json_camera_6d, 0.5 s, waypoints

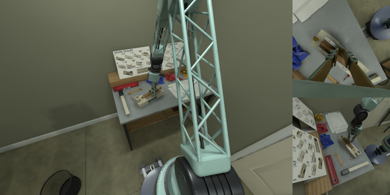R 74 -54 1016, 0 70 72, -33 67 -66, 25. Camera 792, 0 -70 -71
{"arm": {"position": [0.074, -0.054, 1.016], "rotation": [0.943, 0.239, -0.231, -0.333, 0.674, -0.660], "gripper": 0.025}}

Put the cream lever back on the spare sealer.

{"arm": {"position": [0.008, -0.068, 0.989], "rotation": [0.987, -0.114, 0.112, 0.160, 0.702, -0.694], "gripper": 0.050}}
